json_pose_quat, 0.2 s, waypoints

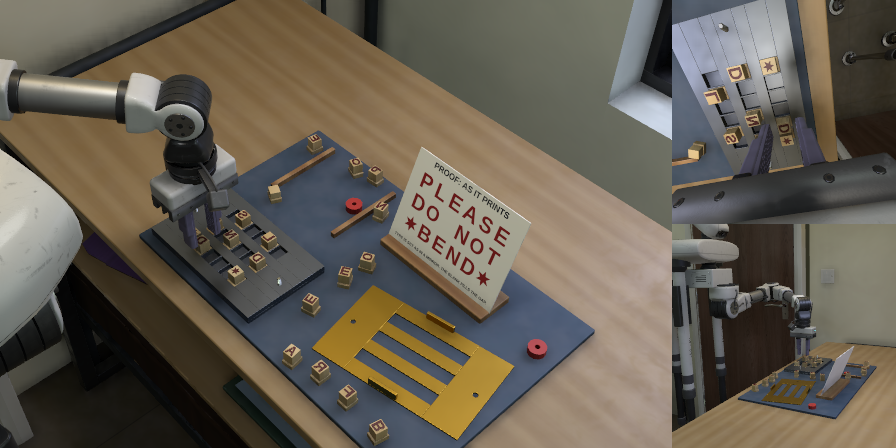R 591 65 66, 0 0 -100, -98 19 0, 30. Base. Camera -46 -636 1036, 56 41 -72, 59 -81 0
{"arm": {"position": [0.591, 0.065, 0.066], "rotation": [0.000, 0.636, -0.771, 0.001], "gripper": 0.030}, "base": [0.000, 0.000, 0.000]}

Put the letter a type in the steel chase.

{"arm": {"position": [0.577, 0.022, 0.066], "rotation": [0.000, 0.633, -0.774, -0.003]}}
